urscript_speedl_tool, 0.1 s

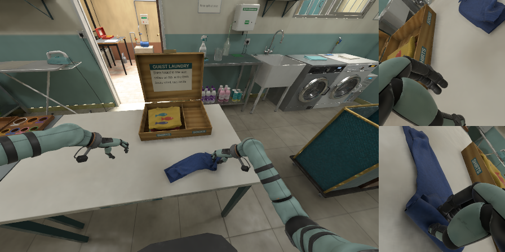R 154 583 359, -11 99 4, -92 -12 37, 3, tips 14 35 102, 18 50 104, 4 50 104. L -317 496 345, 0 100 -1, -78 0 -62, 43, tips 13 -12 105, 18 -67 106, 4 -67 105. Base. Head -9 37. Camera 1410, 1 68 74, 100 -1 0

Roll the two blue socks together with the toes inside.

speedl(in_tool([-0.002, 0.025, -0.031, 0.63, 0.01, -0.03]), a=5) # right
rq_move(255) # right
set_thumb([0.000, 0.000, 0.000]) # right
set_index([0.000, 0.000, 0.000]) # right
set_middle([-0.008, -0.010, -0.002]) # right
speedl(in_tool([0.000, 0.000, 0.000, 0.00, 0.00, 0.00]), a=5) # left
rq_move(119) # left
set_thumb([0.000, 0.000, 0.000]) # left
set_index([0.000, 0.000, 0.000]) # left
set_middle([0.000, 0.000, 0.000]) # left
set_base([0.000, 0.000, 0.00])
set_head([0.00, 0.00])
